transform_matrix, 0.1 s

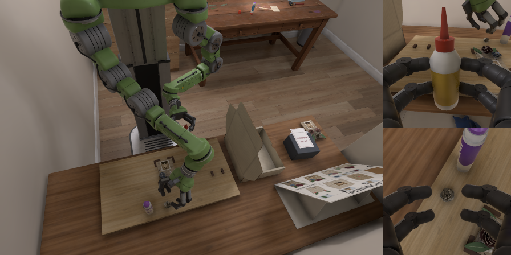R 659 -28 85, 30 -53 -79, -87 -50 1, 35, tips 18 -25 131, 18 26 131, -18 25 130, -18 -25 130. L 379 109 94, 98 6 -17, 6 -100 0, 31, tips 19 21 131, 18 -26 130, -18 -25 131, -18 22 131. Base. Camera 879 -49 899, -53 20 -82, 28 96 6
right matrix: 0.399 -0.866 0.302 0.659 -0.684 -0.500 -0.531 -0.028 0.611 0.005 -0.792 0.085; gripper: 0.035; thumb: 0.018 -0.025 0.131; index: 0.018 0.026 0.131; middle: -0.018 0.025 0.130; ring: -0.018 -0.025 0.130
left matrix: 0.174 0.057 0.983 0.379 0.011 -0.998 0.056 0.109 0.985 0.001 -0.174 0.094; gripper: 0.031; thumb: 0.019 0.021 0.131; index: 0.018 -0.026 0.130; middle: -0.018 -0.025 0.131; ring: -0.018 0.022 0.131
base: 0.000 0.000 0.000

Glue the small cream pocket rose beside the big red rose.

right matrix: 0.402 -0.863 0.305 0.660 -0.683 -0.505 -0.528 -0.030 0.610 0.004 -0.793 0.082; gripper: 0.036; thumb: 0.018 -0.027 0.131; index: 0.018 0.027 0.131; middle: -0.018 0.026 0.131; ring: -0.018 -0.026 0.131
left matrix: 0.174 0.056 0.983 0.378 0.010 -0.998 0.055 0.109 0.985 0.000 -0.174 0.095; gripper: 0.017; thumb: 0.018 0.010 0.126; index: 0.020 -0.013 0.125; middle: -0.016 -0.014 0.127; ring: -0.016 0.015 0.127
